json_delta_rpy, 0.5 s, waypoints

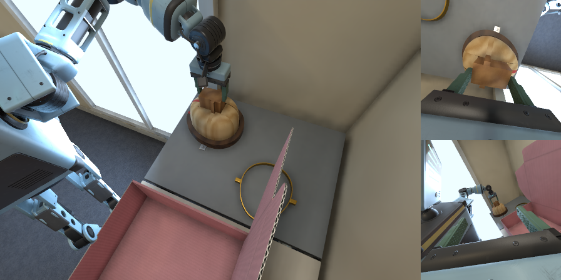R 395 -97 1323, -25 97 -7, 95 23 -21, 110. L 159 653 1041, 0 -1 -100, -87 -49 0, 79. Base. Camera 583 386 1596, -44 25 -86, 58 81 -6

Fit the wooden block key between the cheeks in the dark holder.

{"right": {"position": {"x": 0.0, "y": -0.1, "z": 0.0}, "rotation": {"roll": -0.1, "pitch": -0.1, "yaw": 0.0}}, "left": {"position": {"x": -0.3, "y": -0.6, "z": -35.2}, "rotation": {"roll": -0.4, "pitch": -0.3, "yaw": 0.0}, "grip": 0.62}}
